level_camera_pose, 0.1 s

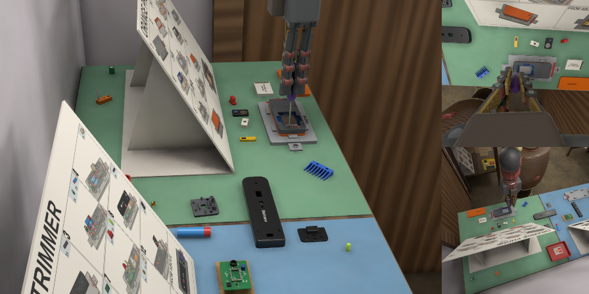R 134 497 1012, 0 100 0, -20 0 98, 14. Base. Camera 1418, 1 53 85, 100 -2 0
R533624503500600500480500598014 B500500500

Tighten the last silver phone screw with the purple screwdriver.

R534624503500600500531500595005
